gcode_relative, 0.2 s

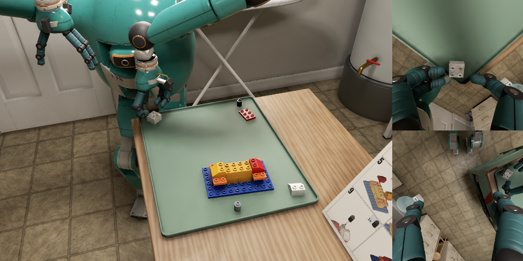R 363 -80 210, 0 0 -100, 0 100 0, 126, tips 0 -75 146, 12 74 147, -12 74 147. L 339 134 43, 1 0 -100, 88 -48 1, 41, tips 0 30 129, 12 -29 130, -12 -29 131. Base. Camera 1135 403 658, -75 -14 -64, -15 99 -3

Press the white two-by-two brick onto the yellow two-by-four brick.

T2 G91 G1 X-0.9 Y-1.2 Z-3.0 A-0.1 B0.4 C-0.2 S41.4
